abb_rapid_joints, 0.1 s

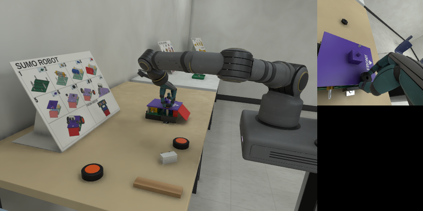R joints -53 78 -82 81 41 93 104, 474 -18 79, 0 0 -100, -65 -76 0, 10, tips 14 25 104, 12 57 105, 5 37 52. Torso joints 497. Base. Camera 263 868 378, 26 -91 -32, -96 -29 5
MoveAbsJ [-52.6,77.8,-82.3,81.3,40.7,93.3,104.1], vmax, fine, tool0;
g_MoveTo 9.9;
Set_thumb [14.2,24.6,104.5];
Set_index [12.1,56.8,105.0];
Set_middle [5.3,37.4,52.4];
Set_torso [496.8];
Set_base [0.0,0.0,0.0];

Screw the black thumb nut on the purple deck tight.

MoveAbsJ [-52.1,77.9,-82.2,80.4,40.6,94.0,104.4], vmax, fine, tool0;
g_MoveTo 0.0;
Set_thumb [16.8,42.6,98.0];
Set_index [15.1,38.8,98.5];
Set_middle [5.2,37.4,52.3];
Set_base [0.1,0.1,0.0];
